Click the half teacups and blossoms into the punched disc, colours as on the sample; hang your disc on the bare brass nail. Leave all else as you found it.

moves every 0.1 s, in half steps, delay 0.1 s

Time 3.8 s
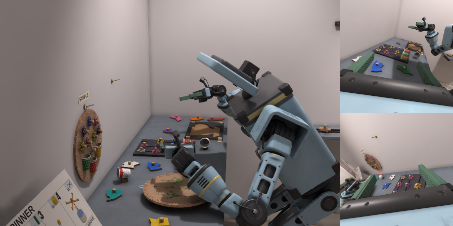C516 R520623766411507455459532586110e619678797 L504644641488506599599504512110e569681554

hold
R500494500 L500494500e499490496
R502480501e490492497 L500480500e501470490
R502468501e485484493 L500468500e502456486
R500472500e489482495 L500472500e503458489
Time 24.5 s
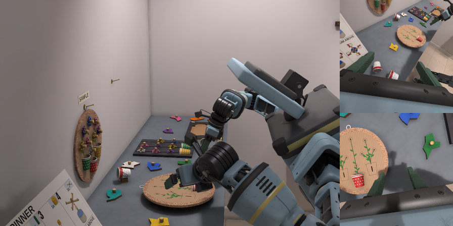C516 R532655642460591506515500599058e598611702 L510620497471557577594499535110e583627422

B501464500
B500464499
B500464499
B500466500
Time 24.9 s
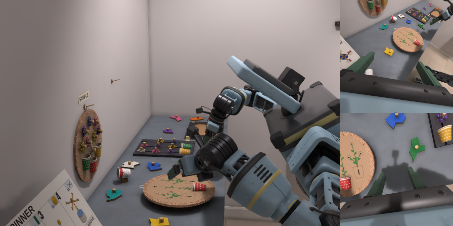C516 R535655657460591506515500599058e601611717 L512620513471557577594499535110e586627437

B500468500
B500470500
B500474499
B500478500
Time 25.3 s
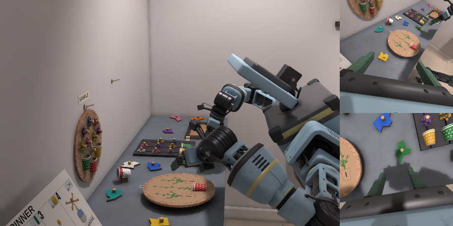C516 R537655671460591506515500599058e603611732 L514620527471557577594500535110e588627451

B500482500
B501487500
B501493500
hold
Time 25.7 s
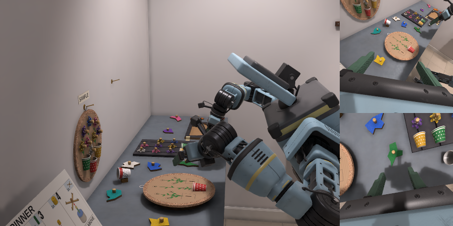C516 R539655680460591506515500599058e604611740 L516620535471557577594500535110e589627459

hold
hold
hold
hold
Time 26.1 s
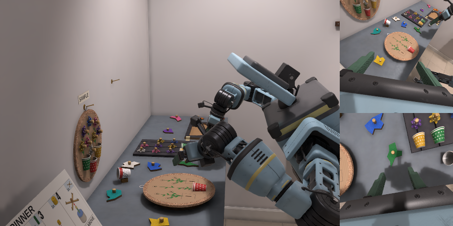C516 R538654680460591506515500599058e604611740 L515620535471557577594500535110e589627460

hold
hold
R501498504
R500498508502502501500
R498498512504502501500
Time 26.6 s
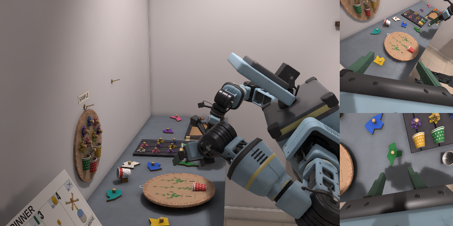C516 R538654680460591506515500599058e605611740 L515620535471557577594500535110e589627460

R500496515504502499500e508488502
R501494519504502499500e510484501
R500494521504502501500e511486499
R499494525506504502500e514484502
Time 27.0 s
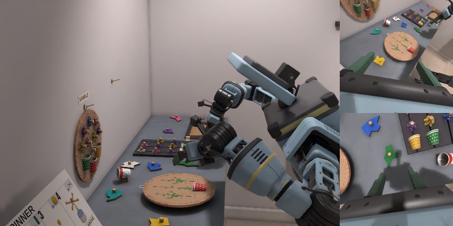C516 R538654684460591510516497599058e606609741 L515620535471557577594500535110e589627460

R500492529506504500500e516482503
R501490532506504500500e518486503
R502490534506506500500e521488506
R504490537506506500500e522486504
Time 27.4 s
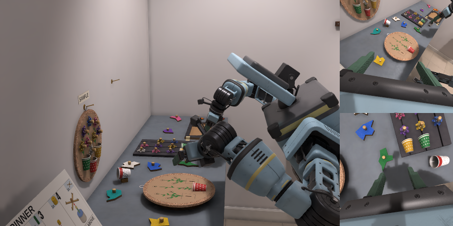C516 R538652690460590515519493598058e610606741 L515620535471557577594500535110e589627460

R505490539506506500500e524484503
R506488543506508500500e528484504
R507486546506508502500e529486502
R509486547508508502500e530484503
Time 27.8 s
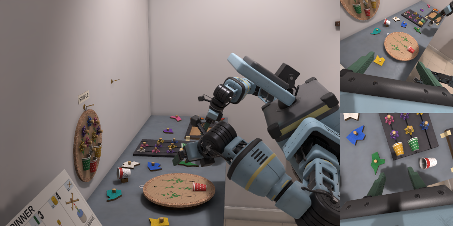C516 R539650698460589521524488596058e615603742 L515620535471557577594500535110e589628460

R511488547506508500500e529488502
R511488547504510499500e529490502
R512490550504510501500e534494504
R515490548504510501500e534498504
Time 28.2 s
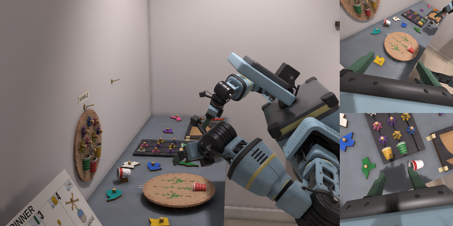C516 R541647709462588527530484594058e622600743 L515620535471557577594500535110e589627460

R517492547502508501500e535498502
R517494547500508500500e533502502
R518494545500508500500e532508503
R518498543498508499500e532510503
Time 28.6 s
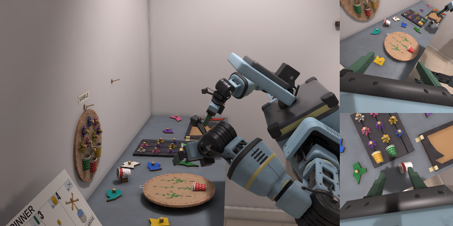C516 R545645719463587531537483591058e630600744 L515620535471557577594500535110e589627460

R518500539498508499500e530510503
R516502536498508499500e528514504
R515504534496506501500e527514502
R514506529496504501500e526520504
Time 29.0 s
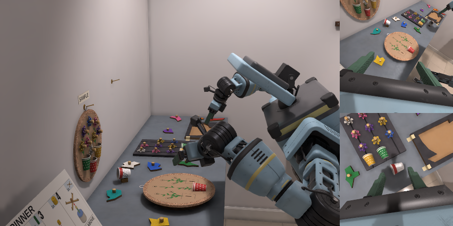C516 R549645728465588532542485589058e637603745 L515620535471557577594499535110e589627460

R513508525494504500500e522520503
R510512522494504500500e516522503
R507514517494502500500e516522503
R505514512494500500500e514522502
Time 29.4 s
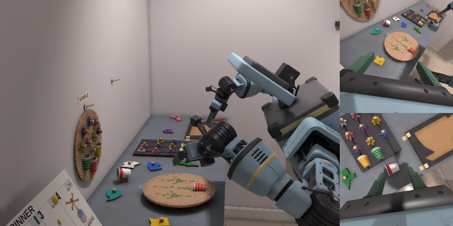C516 R551647734465589528545489589058e642608746 L515620535471557577594499535110e589627460

R502514509494498500500e510526503
R498516506494496500500
R496516501494496500500e503524503
R494516498494496500500e497526503
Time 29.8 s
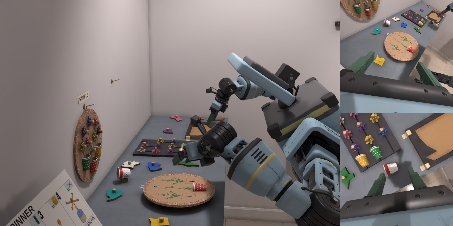C516 R552650736464591523544494590058e644613746 L515620535471557577594500535110e589627460

R491514495494494500500e491526503
R488512492494492500500
R486512490494492500500
R484510489496492501500e487518502 Le501500498
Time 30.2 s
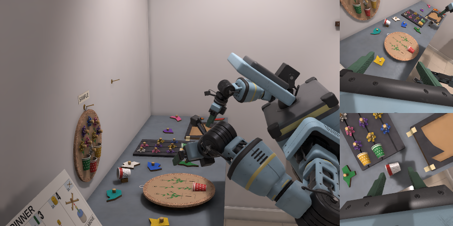C516 R550653735464592517539499592058e642619747 L515620535471557577594500535110e589627460

R483508487498492501500e487512502
R482506484498492501500e483510501 Le501498498
R482508484496490499500e480512502
R481504486498490499500e482508503
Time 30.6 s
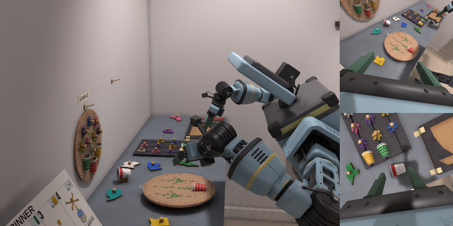C516 R546655732462592512534501594058e639622747 L515620535471557577594500535110e589627460

R484504485500490500500e483504501
R484500485500490500500e483502501
R483500487500492500500
R485500487500492500500
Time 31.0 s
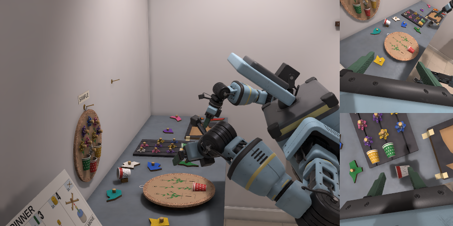C516 R543656729462592508526502596058e635624747 L515620535471557577594500535110e589627460

R487500488500492500500e485500500
R487498488502492501500e487496500
R486496490502494501500e487496500
R488498490502494501500e487496500
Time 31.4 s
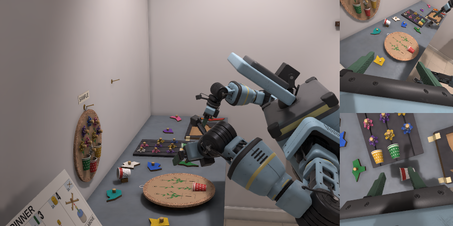C516 R539656726461592507521502598058e631624747 L515620535471557577594500535110e589627460

R490498491502494501500
R492498493
R493498496500496500500
R495498496500496500500
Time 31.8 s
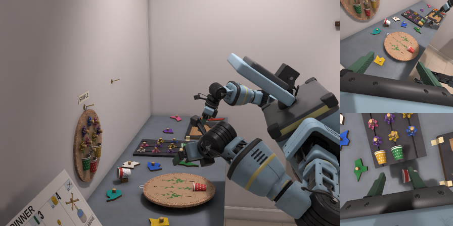C516 R537655724461592506517500599058e629624747 L515620535471557577594500535110e589628460

R495498496
R497498497502498501500
Re500492500
hold
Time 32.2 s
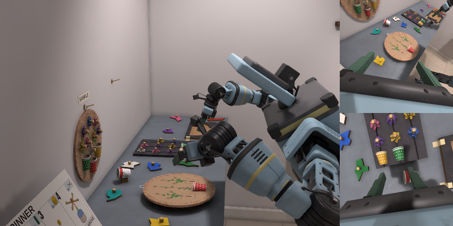C516 R536655724460592506515500599058e627624747 L515620535471557577594500535110e589627460

R500500500
hold
hold
R486504506
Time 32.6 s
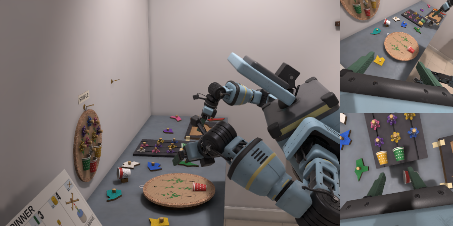C516 R536655724460592506514500599058e628623747 L515620535471557577594500535110e589627460

R467510513
R447526522
R438540527
R449558524500500500500
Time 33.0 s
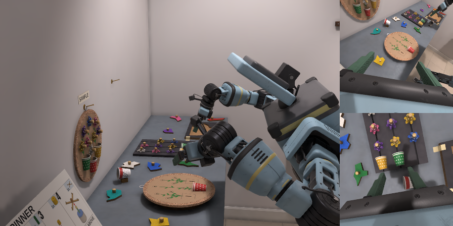C516 R529657726460592506514500599058e622625746 L515620535471557577594500535110e589627460

R466568515
R485560508500500500500
R496542501
R500520500
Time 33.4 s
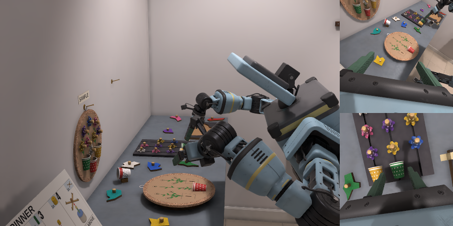C516 R521670730461592506514500599058e617630744 L515620535471557577594500535110e589627460

hold
hold
R499512502500500500495
R499524502
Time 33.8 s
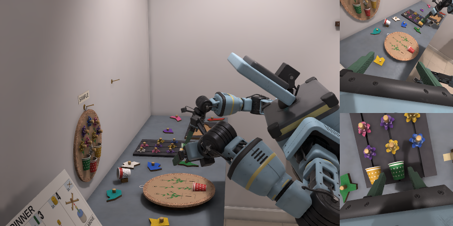C516 R521673730461592506514500599058e617630744 L515620535471557577594500535110e589627460

R498530501
R498530501
R500526500
R500518500
